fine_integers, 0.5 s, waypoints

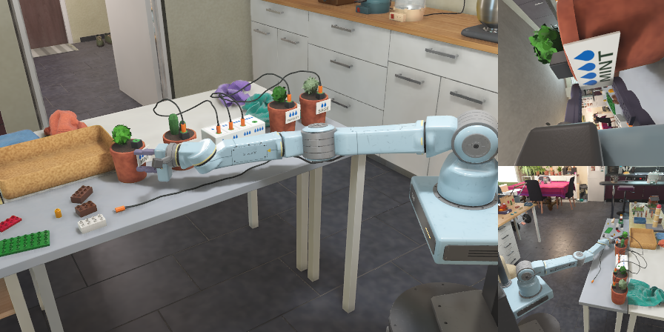R 971 -26 859, 100 -7 1, 1 0 -100, 42. Base. Camera 537 1239 1484, 8 -88 -46, -100 -7 -4
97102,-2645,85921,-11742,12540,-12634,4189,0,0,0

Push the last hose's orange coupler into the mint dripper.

97109,-2639,85825,-11742,12539,-12634,3698,2,1,5
